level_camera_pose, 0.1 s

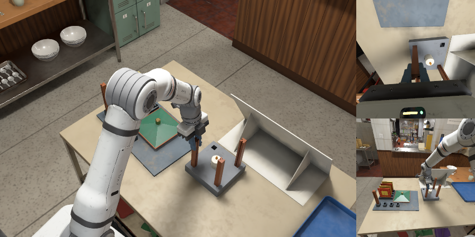R 73 1033 766, 15 98 -15, 71 0 71, 17. Base. Camera 1207, 1 76 65, 100 -1 0
R518758441515598485571500571017 B500500500

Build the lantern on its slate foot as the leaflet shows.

R518759441515598485571500571000
